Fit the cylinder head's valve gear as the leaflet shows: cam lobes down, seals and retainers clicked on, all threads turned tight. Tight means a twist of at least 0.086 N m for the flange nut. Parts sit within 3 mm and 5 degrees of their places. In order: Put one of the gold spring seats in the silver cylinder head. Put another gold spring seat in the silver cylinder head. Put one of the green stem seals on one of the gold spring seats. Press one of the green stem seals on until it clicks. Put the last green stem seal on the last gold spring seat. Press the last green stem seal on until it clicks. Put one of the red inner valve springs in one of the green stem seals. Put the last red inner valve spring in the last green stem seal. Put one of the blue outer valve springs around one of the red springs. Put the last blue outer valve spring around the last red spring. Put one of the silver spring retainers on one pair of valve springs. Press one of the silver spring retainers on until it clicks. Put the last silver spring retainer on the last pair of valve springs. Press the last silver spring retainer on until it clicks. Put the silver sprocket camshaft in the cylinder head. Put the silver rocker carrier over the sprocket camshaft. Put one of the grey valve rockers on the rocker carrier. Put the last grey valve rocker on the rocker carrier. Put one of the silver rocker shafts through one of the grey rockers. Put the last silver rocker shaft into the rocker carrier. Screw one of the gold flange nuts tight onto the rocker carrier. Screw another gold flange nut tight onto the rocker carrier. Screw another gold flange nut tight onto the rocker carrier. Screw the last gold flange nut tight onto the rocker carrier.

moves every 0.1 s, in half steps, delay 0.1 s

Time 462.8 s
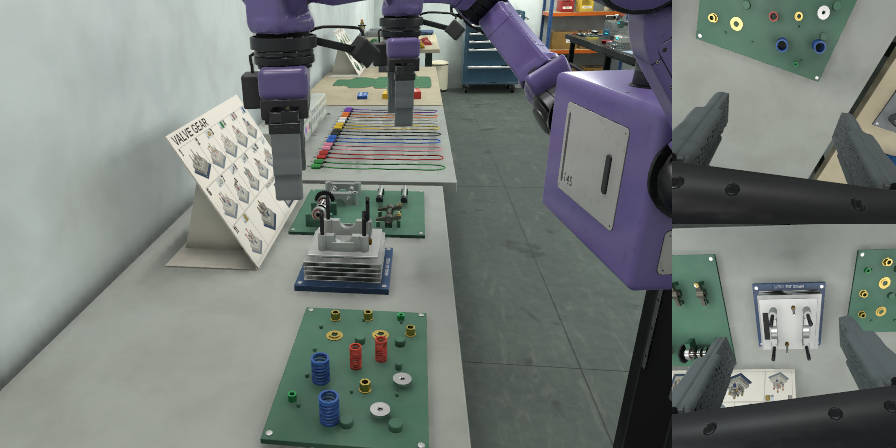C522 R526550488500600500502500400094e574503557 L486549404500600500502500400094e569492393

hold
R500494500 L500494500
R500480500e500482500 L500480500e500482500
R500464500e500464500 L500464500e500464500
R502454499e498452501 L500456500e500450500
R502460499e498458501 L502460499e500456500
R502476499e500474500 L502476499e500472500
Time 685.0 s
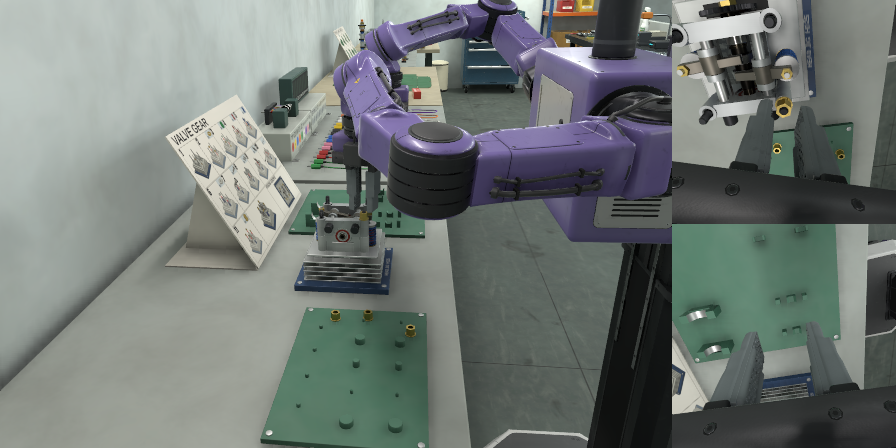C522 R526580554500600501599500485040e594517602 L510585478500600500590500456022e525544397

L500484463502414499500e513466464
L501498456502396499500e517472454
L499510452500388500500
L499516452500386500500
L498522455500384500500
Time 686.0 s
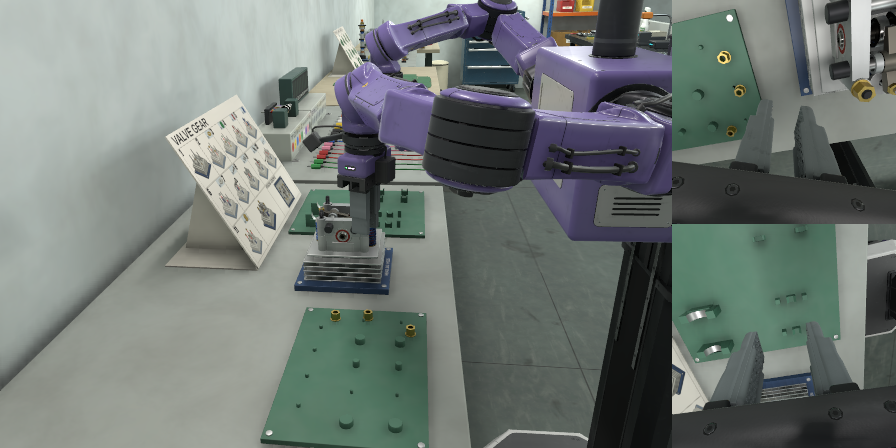C522 R526580554500600501599500485040e594516602 L510590461500600500542500591022e532531380

L500538463500386500500e518490475
L500538463500384500500e518492475
L500538463500384500500e517494478
L500538463500384500500e517494478
L500538463500384500500e516494480
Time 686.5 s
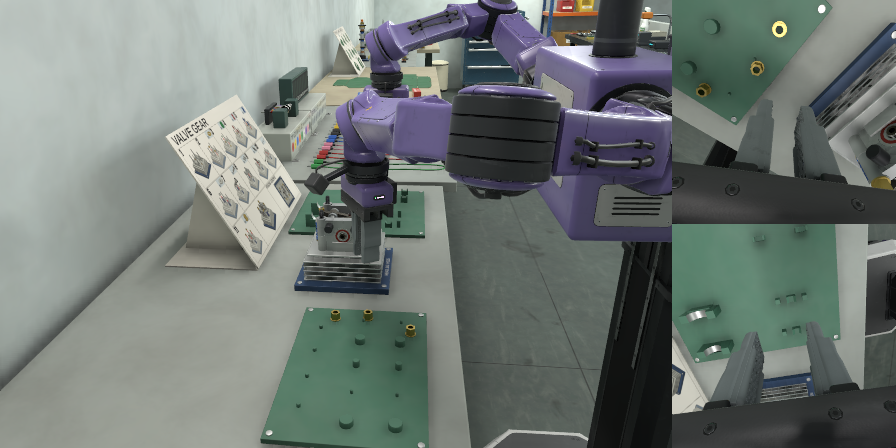C522 R526580554500600501599500485040e594516602 L510599452499600500457500590022e536529374

L500538463500384500500e517496478
L500538463500386500500e516496480
L500534465500394500500e515498483
L501522476500426500500
L499510487500462500500
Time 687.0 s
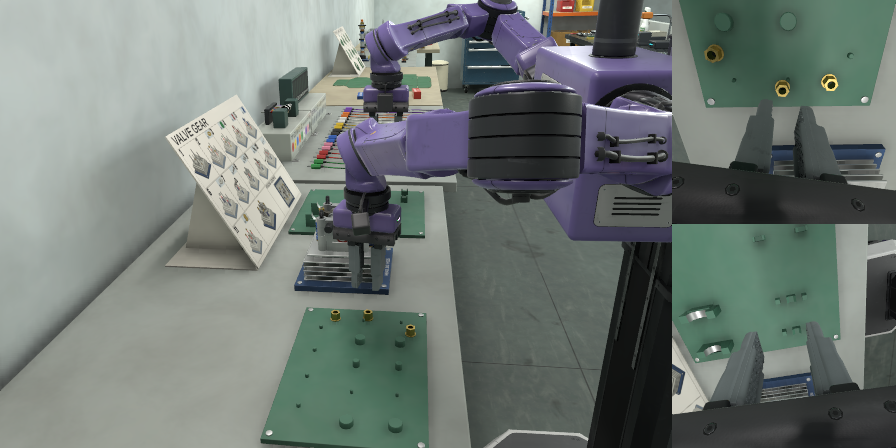C522 R526580554500600501599500485040e594516602 L509607444499600500404499527022e540528370

hold
L500502500
hold
L502502499500506500500
L502510499500526500500
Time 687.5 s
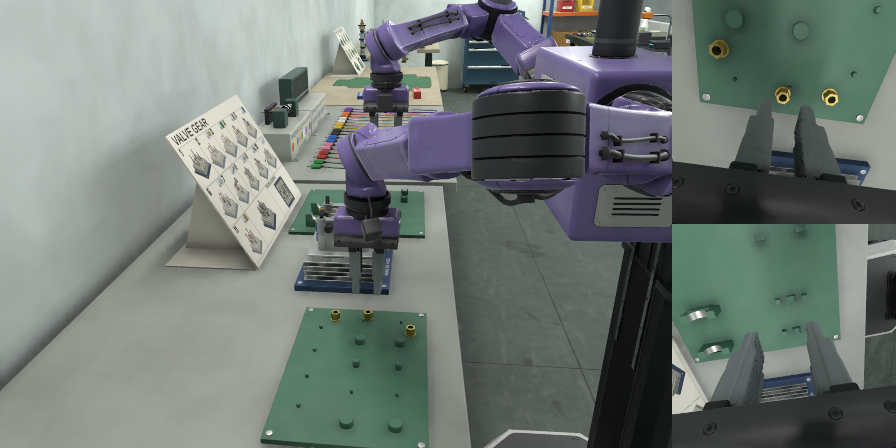C522 R526580554500600501599500485040e594516602 L509608444499600500401499517022e540528369

L500520500499550498500
L500528500499568498500
L500530500500572500500e495530498
L500532500500566500500
L502534499500556500500
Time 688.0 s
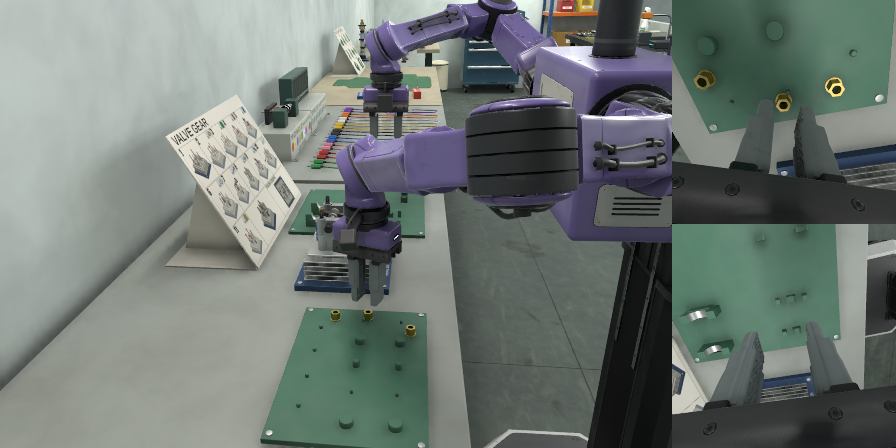C522 R526580554500600501599500485040e594516602 L510613444500600500417500555022e539532369

L502534499500536500500
L503530501
L500520500
hold
hold
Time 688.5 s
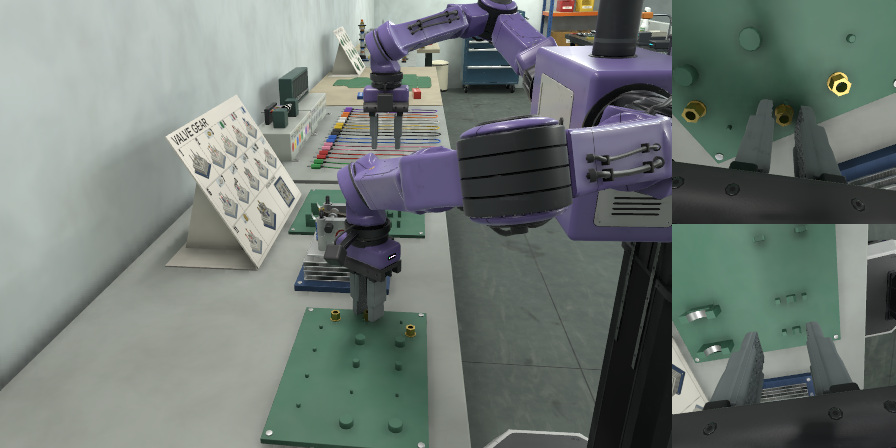C522 R526580554500600501599500485040e594516602 L510619444500600500430500571022e538536370

hold
L500500500500500500485
hold
hold
hold
hold
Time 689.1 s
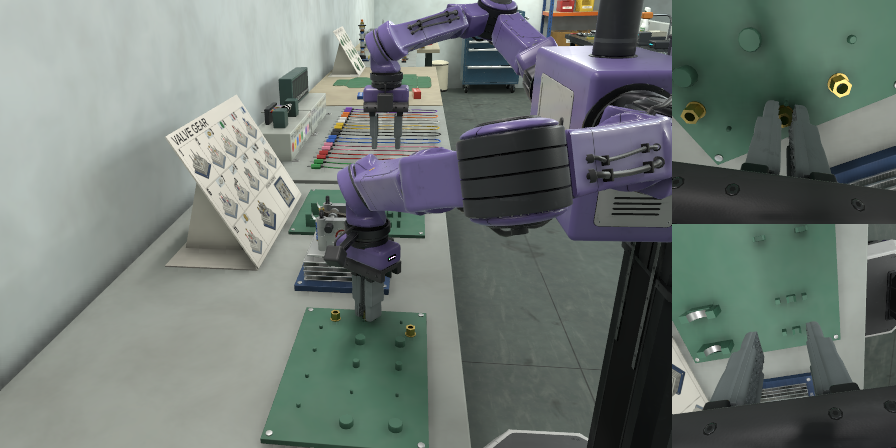C522 R526580554500600501599500485040e594516602 L510619444500600500430500571012e538536370

L500500500500500500495
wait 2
L500470500
L501440502
L499414507500498500500e509468496
L498410516500490500500
L493420525500458500500
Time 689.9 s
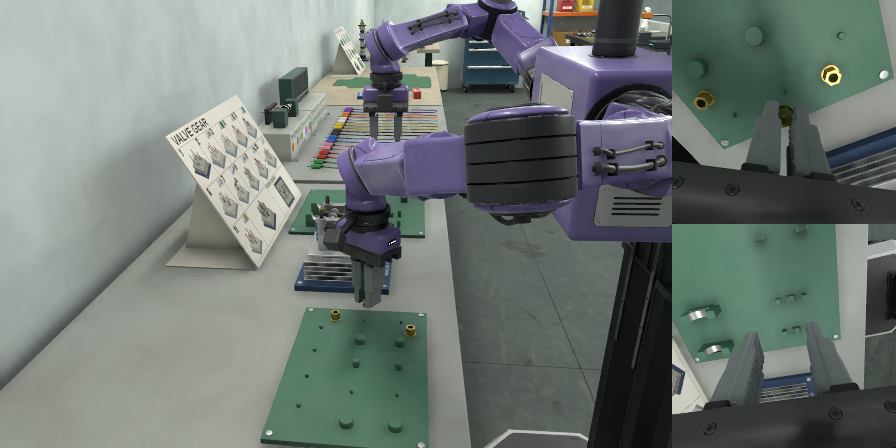C522 R526580554500600501599500485040e594516602 L510611444500600500429500571012e540532369

L489436531500422500500
L488450538499396498500e489446540
L488456544500386500500e487448547
L488458549502384499500e489446550
L486458549500384500500e493440555
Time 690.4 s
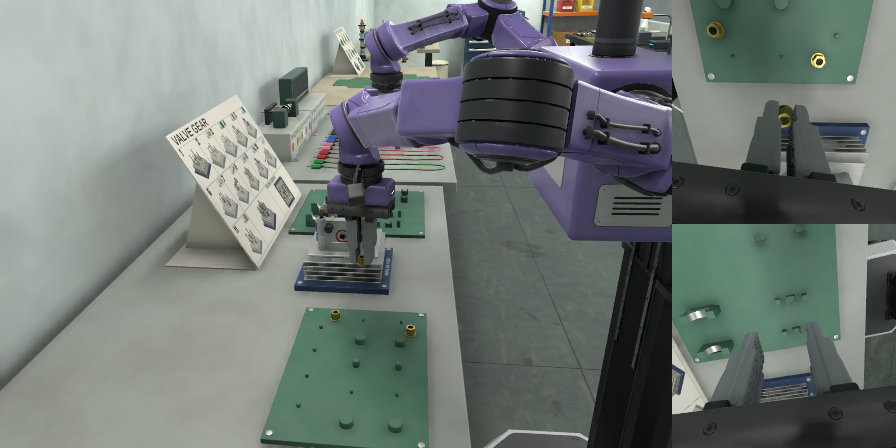C522 R526580554500600501599500485040e594516602 L508597451500600500403500522012e538522376

L486460549502384499500e494442559
L484460550500384500500e500442561
L485462552500384500500e503444564
L483466553500384500500e505446569
L484472555501384502500e507448573
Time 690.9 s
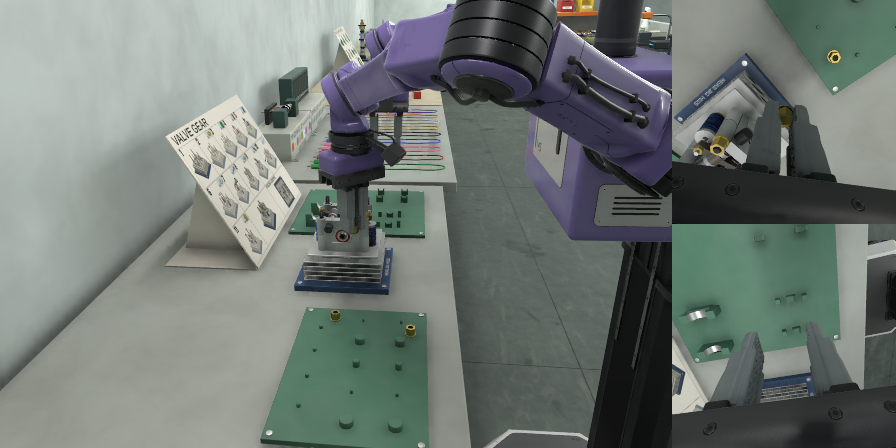C522 R526580554500600501599500485040e594516602 L504588462500600500421500438012e537509389

L483478557501384502500e509452577
L484484559500384500500e510458580
L484490559502384499500e512466584
L483494562503384501500e513472588
L481498562501384502500e516478589
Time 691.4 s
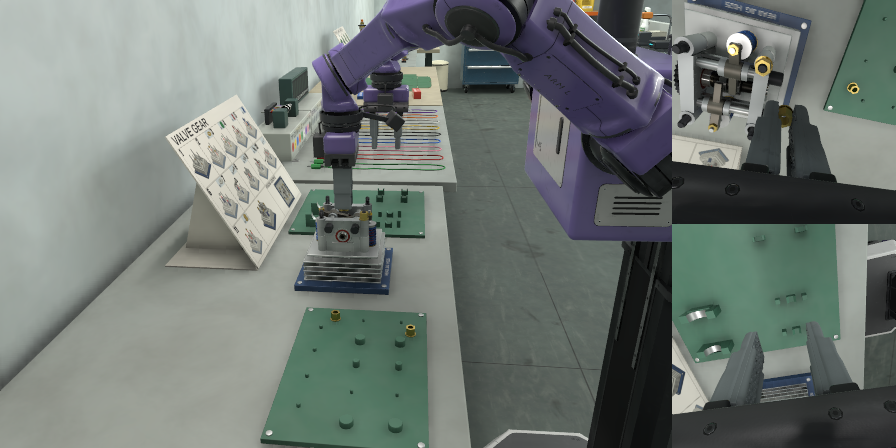C522 R526580554500600501599500485040e594516602 L501583475501600500499500400012e539498406

L481500562501384502500e515484591
L482500564500384500500e517490591
L483500563500384500500e519496590
L483500563501384502500e520504589
L483500562501388502500e520510583
